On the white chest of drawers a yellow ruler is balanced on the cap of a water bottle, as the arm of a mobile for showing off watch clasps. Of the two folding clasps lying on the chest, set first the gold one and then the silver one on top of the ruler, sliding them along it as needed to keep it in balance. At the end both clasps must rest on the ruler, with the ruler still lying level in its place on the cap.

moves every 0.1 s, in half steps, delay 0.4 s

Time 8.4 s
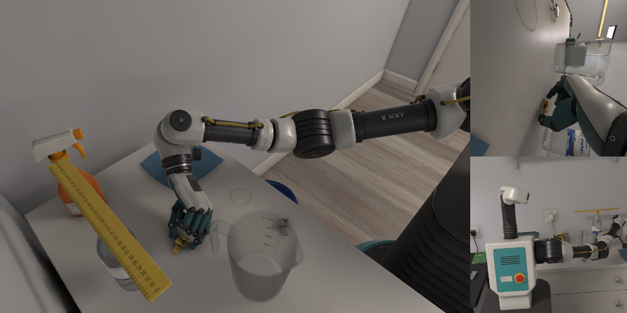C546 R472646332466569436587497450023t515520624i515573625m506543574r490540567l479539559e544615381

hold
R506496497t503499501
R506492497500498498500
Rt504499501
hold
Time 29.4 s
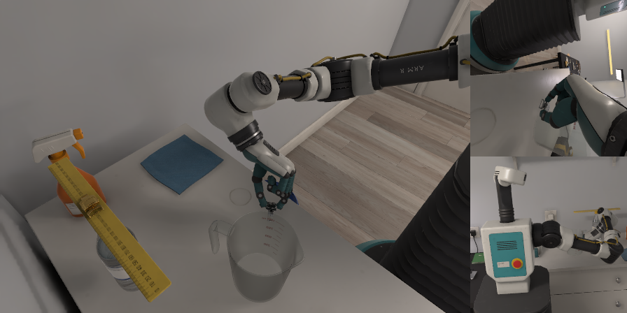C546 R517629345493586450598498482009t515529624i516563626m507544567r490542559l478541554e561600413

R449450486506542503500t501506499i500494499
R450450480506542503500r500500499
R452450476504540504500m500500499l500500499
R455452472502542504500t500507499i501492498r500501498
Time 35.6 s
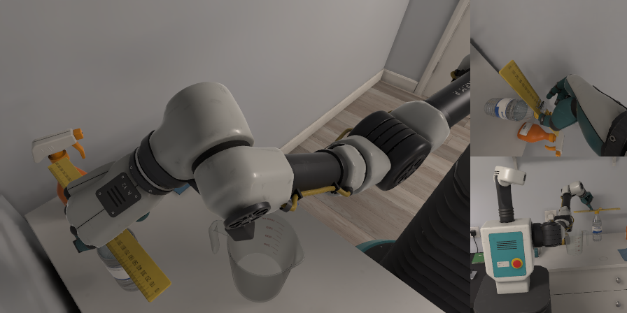C546 R456588305458583538429496429022t515521624i515573626m506543574r490540566l478539559e558581334

R560484589t500483500i500517500
R558486585
R555490578
R545496558
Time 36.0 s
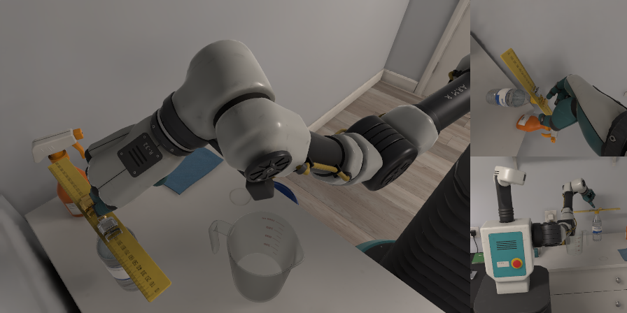C546 R463582315458583537430496429022t515521625i515573626m506543574r490540566l479539559e557587338

R534504539
R520506520
R509502509
hold
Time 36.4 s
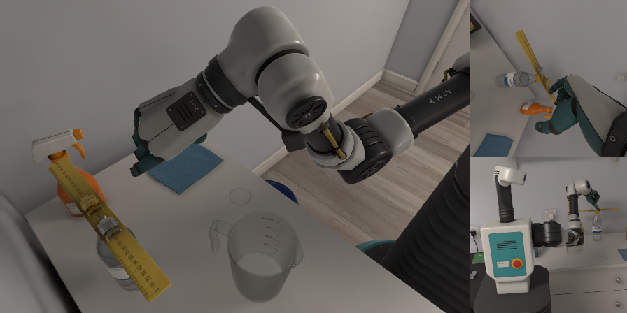C546 R473580331457582537430496429047t515505625i515589626m506543574r490540566l479539559e556598351

hold
hold
hold
hold
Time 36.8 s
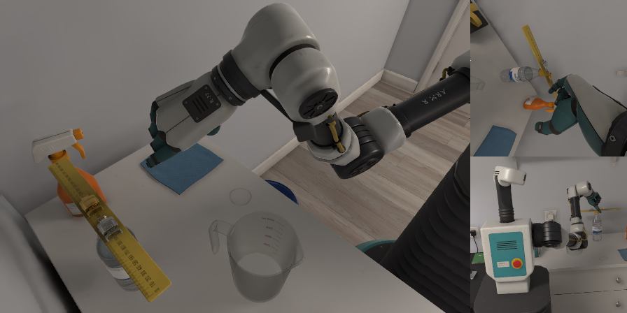C546 R476582335458583537430496429047t515504624i515589626m506543574r490540566l479539559e556602357

hold
hold
hold
hold
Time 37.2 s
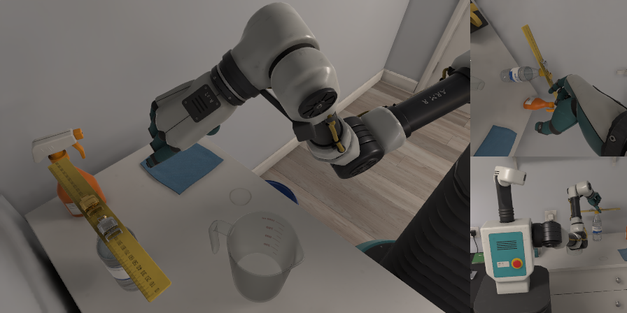C546 R476582335458583538429496429047t515504624i515589626m506543574r490540566l479539559e556602357

hold
hold
hold
hold
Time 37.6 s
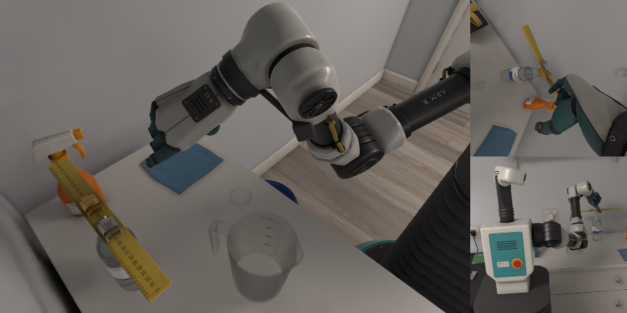C546 R476582335458583538429496429047t515504624i515589626m506543574r490540566l479539559e556602357

done
